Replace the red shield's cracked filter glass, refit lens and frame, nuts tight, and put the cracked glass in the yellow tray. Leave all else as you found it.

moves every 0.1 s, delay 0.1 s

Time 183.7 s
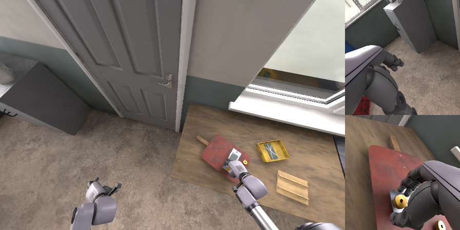C563 R591723269501600500470501596042t515518624i523575625m505575625r489540566l473537559e609630180 L416693245495599512592509462096t515512623i526395624m505394625r484394622l460398603e430637147 E485563

R499499501500458501500
R499499501500454500500
R499498501500451501500
R499498501499447501500
R499498502499444501500
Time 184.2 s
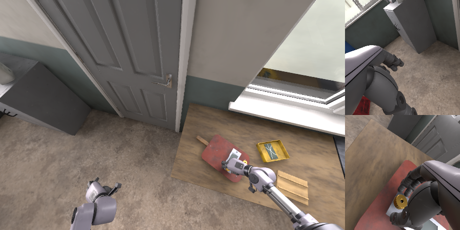C563 R591724269501600501411501546042t515518624i523575625m505575625r489540566l473537559e626624198 L416693245495599512592509462096t515512623i526395624m505394625r484394622l460398603e431637147 E485563

R499499501499443501500
R499499501499443501500
R500499501499444500500
R499500501499442499500
R499500501499442499500
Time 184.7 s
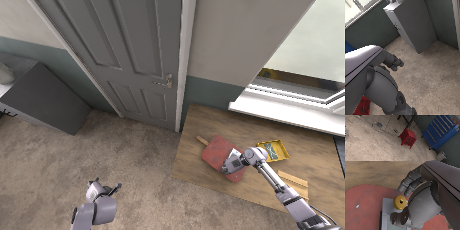C563 R591723269500600501415500448042t515518624i523575625m505575625r489540566l473537559e618636215 L416693245495599512592509462096t515512623i526395624m505394625r484394622l460398603e431637147 E485563

R499500501499443499500
R499499501498462499500
R499499500498485499500
hold
hold
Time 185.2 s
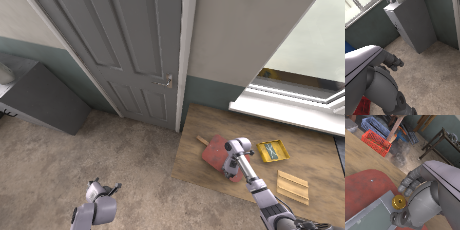C563 R591723269499600500474500403042t515518624i523575625m505575625r489540566l473537559e598647220 L416693245495599512592509462096t515512623i526395624m505394625r484394622l460398603e431637147 E485563

R499500500500499499500t500501500i500499500m500499500
Rt500505500i500495500m500495500
R500499501501498499500t500508500i499492500m500492500
Rt500511500i499490500m500489500
R500500500500499500500t500511500i499489500m500489500
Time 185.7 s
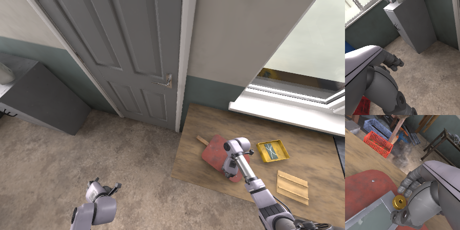C563 R591723269500600500476500403034t515522624i523571625m505571625r489540566l473537559e597648220 L416693245495599512592509462096t515512623i526395624m505394625r484394622l460398603e431637147 E485563

R500500500500499500500t500510500i499495500m500494500
R500500500500498500500t500499500i500500499m500495500
R500501500500502500500t501507498i500495498m500496498
R500502500500522500500t501515495i499490497m500493496r500500497l500500498
R501502500500544500500t501516495
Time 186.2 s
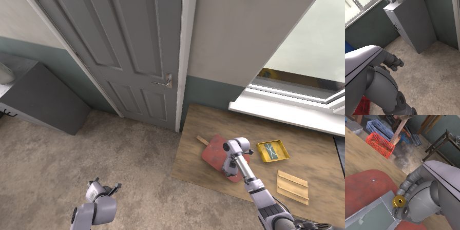C563 R591723269500600500476500403020t515528625i522565625m505562626r489540566l473537559e597648220 L416693245495599512592509462096t515512623i526395624m505394625r484394622l460398603e431637147 E485563

R501502500500555500500t501516495m500494497r500500497l500500497
R501502500500557501500t503517494i499490497m500492497r500500497
R500502499501558501500t504519494i499488497m500491497l500500498
R500502499501558501500t504520493m500490496r500500497l500500498
R500502499501557501500r500501497l500500498
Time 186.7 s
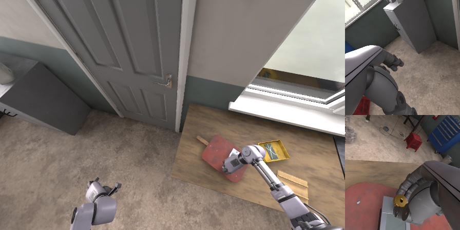C563 R591724269502600500408502461018t514530624i522564625m505562625r489540561l473537556e619635213 L416693245495599512592509462096t515512623i526395624m505394625r484394622l460398603e430637147 E485563

R500502499502557501500i499488496m500491496l500500498
R500502499502556501500m500492497r500501497l500501498
R500502499501554500500
R500502499501549500500
R500502500502545500500r500501499l500501498
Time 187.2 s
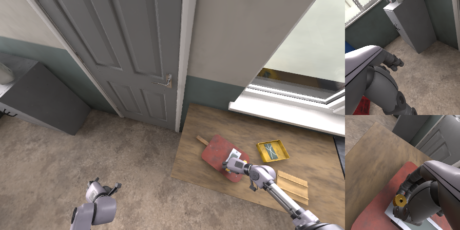C563 R591724269501600499417502556017t515530624i522564625m505561625r488541557l473538553e625625196 L416693245495599512592509462096t515512623i526395624m505394625r484394622l460398603e430637147 E485563

R500502500502541500500
R499502500501539500500
R499502500501538499500
R499501500501539499500
R499502500501542499500
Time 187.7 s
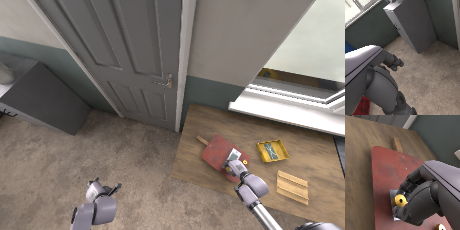C563 R591724269500600499478501598017t515530624i522563625m505561625r488542556l472539551e607631179 L416693245495599512592509462096t515512623i526395624m505394625r484394622l460398603e431637147 E485563

R499502500501545500500
R499502500501548500500
R499502500501553499500
R499502501500556499500
R499502501500559499500
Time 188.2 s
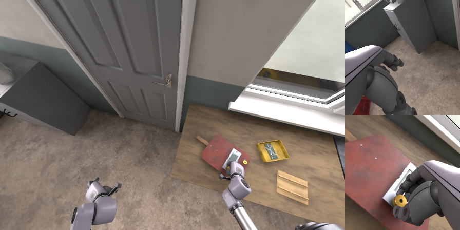C563 R591724269500600500558500582017t515530624i522563625m505561625r488542556l472539551e587639177 L416693245495599512592509462096t515512623i526395624m505394625r484394622l460398603e431637147 E485563

R500502501500558499500
R500502501500557500500
R500501501500558500500
R500501501499557500500
R500500501499557500500
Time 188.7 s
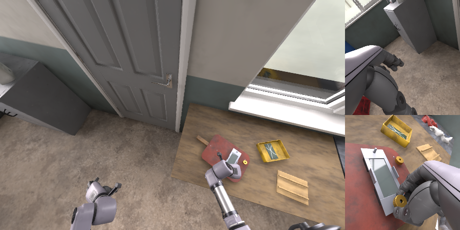C563 R591724269500600501600500490017t514529624i522563625m505561625r488542556l472539551e572649194 L416693245495599512592509462096t515512623i526395624m505394625r484394622l460398603e431637147 E485563

R500499501499558500500
R500499501499545500500
R500499501499523500500
R500499500499507500500
hold
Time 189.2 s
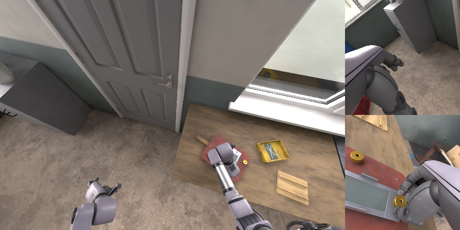C563 R591723269501600501561500421018t514529624i522563625m505561625r488542556l472539551e576653211 L416693245495599512592509462096t515512623i526395624m505394625r484394622l460398603e430637147 E485563

hold
Rt504517495i499491497m500494497l500501500
R500499499500501500500t501507498i500497499m500498499
Rt499500500i500501500m500501500l500499500
R500499500500500500500t499499500l500499500
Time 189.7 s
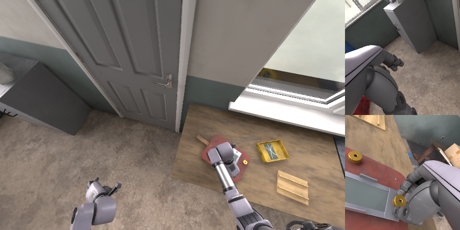C563 R591723269501600501560500420019t515529624i522564625m505561625r488542556l472540551e576653212 L416693245495599512592509462096t515512623i526395624m505394625r484394622l460398603e431637147 E485563

Rm500501500
R500499500500497500500t500499500i500501500m500501500
R500500500500478500500t500498500i500502500m500503500
R500500500500457500500t501494500i501506500m500508500r500499502l500500502
R499501499499446500500t501491500i501509500m500513499r500499505l500499505
R500500499500442499500t501493500m500509500r500497506l500498505
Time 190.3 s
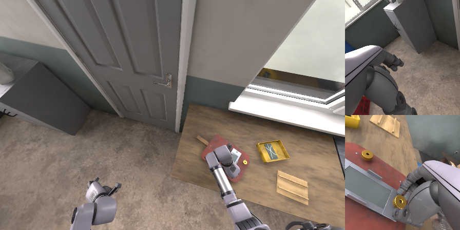C563 R591723269500600501581500442026t514525624i522567625m505566625r488542556l473539551e573652206 L416693245495599512592509462096t515512623i526395624m505394625r484394622l460398603e431637147 E485563

R500500499501443499500r500498506l500499505
R500500499501442499500t500499500r500499505l500500504
R500500500500442500500
R500499500500442500500
R500499500501443500500r500500501l500500501
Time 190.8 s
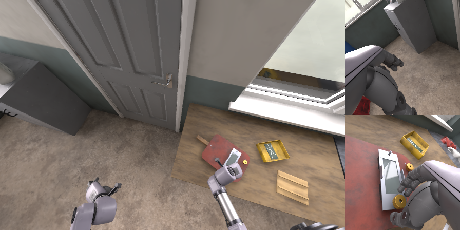C563 R591723269501600499591500541042t515518624i523575625m505575625r489540565l473538559e576645184 L416693245495599512592509462096t515512623i526395624m505394625r484394622l460398603e431637147 E485563

R500500499501444501500
R500500499501446501500
R500499500501449501500
R500499501500453501500
R501499501500458501500
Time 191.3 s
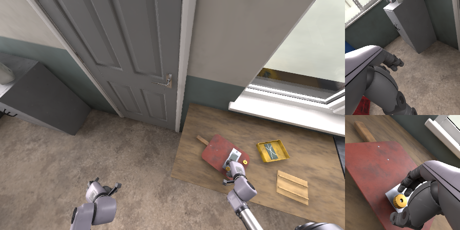C563 R591723269501600499515500599042t515518624i523575625m505575625r489540566l473538560e597634176 L416693245495599512592509462096t515512623i526395624m505394625r484394622l460398603e430637147 E485563

R501499501500460501500
R501499500500461500500
R500499501500459500500
R499500501499458501500
R500500501499455501500
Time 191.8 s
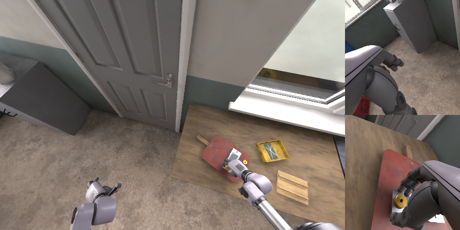C563 R591723269502600500444501583042t515518624i523575625m505575625r489540566l473538560e617627185 L416693245495599512592509462096t515512623i526395624m505394625r484394622l460398603e430637147 E485563

R499499501499450501500
R499498501499447501500
R499498501499445501500
R499499501498442501500
R500499500498443500500
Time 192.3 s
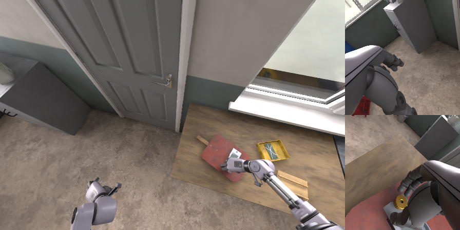C563 R591723269502600502400501507042t515518624i523575625m505575625r489540566l473538560e626627206 L416693245495599512592509462096t515512623i526395624m505394625r484394622l460398603e431637147 E485563

R499499500498443500500
R500500500498444499500
R499500501499443499500
R499500501499444499500
R499499500498462499500
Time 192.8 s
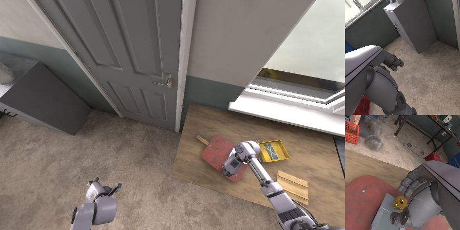C563 R591723269500600502443502418041t515518624i523575625m505575625r489540566l473538560e607643218 L416693245495599512592509462096t515512623i526395624m505394625r484394622l460398603e431637147 E485563

R499499500498483499500
hold
hold
R500500500500499499500t500501500i500499500m500499500
Rt500505500i500495500m500496500
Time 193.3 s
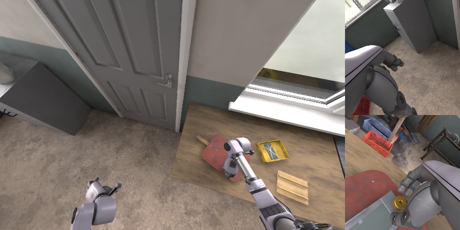C563 R591723269500600500475500403041t515518624i523575625m505575625r489540566l473538560e597648220 L416693245495599512592509462096t515512623i526395624m505394625r484394622l460398603e431637147 E485563

R500500501t500508500i499492500m500492500
R501500501499499500500t500510500i499490500m500490500
R501500501499498500500t500511500i499489500m500489500
R500500500500498500500t500510500i499494500m500495500
Rt500498500i500499500
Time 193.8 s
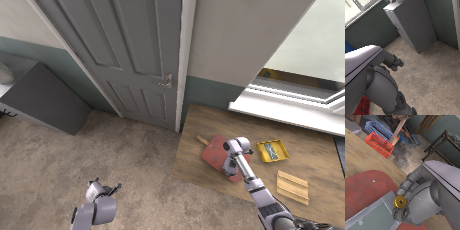C563 R591723269501600499477500403022t515528624i522565626m505565625r489540566l473538560e596648220 L416693245495599512592509462096t515512623i526395624m505394625r484394622l460398603e431637147 E485563

R500500500500503500500t500507497i500495498m500497498r500500499l500500499
R500502500500522500500t501515495i499491497m500493497r500500497l500500497
R500502500501543500500t502522492i499488496m500491496
R501502500501554500500t503521493r500500497
R500502500501557501500r500500497l500500498
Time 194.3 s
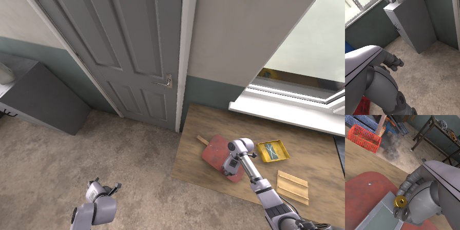C563 R591723269501600500449501414018t514530624i522563625m505563625r489540563l473538557e604644219 L416693245495599512592509462096t515512623i526395624m505394625r484394622l460398603e430637147 E485563

R500502500501559501500t504519494l500500498
R500502500501559501500r500500497l500500498
R501502500501558501500r500501497l500500498
R501502500501558501500
R501502500502555500500r500501498l500501498
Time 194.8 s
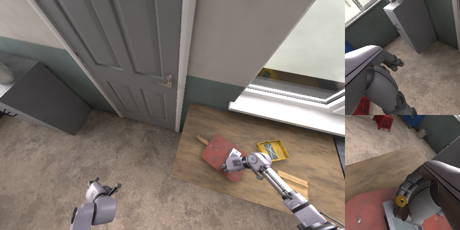C563 R591724269501600499400501501018t515530624i522563625m505562624r489540559l473538554e625628208 L416693245495599512592509462096t515512623i526395624m505394625r484394622l460398603e430637147 E485563

R501503500502553499500
R500502499501549500500r500501498l500501498
R500502500501544500500
R501502500502541500500
R500502499502540499500r500501499l500501499
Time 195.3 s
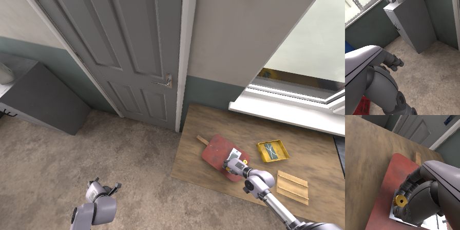C563 R591724269500600498440502580018t515530624i522563625m505562624r488542556l473539552e619627188 L416693245495599512592509462096t515512623i526395624m505394625r484394622l460398603e430637147 E485563

R499502499501539499500
R499502499501538499500
R499502499501542499500
R499502499501545499500
R499502499501548499500
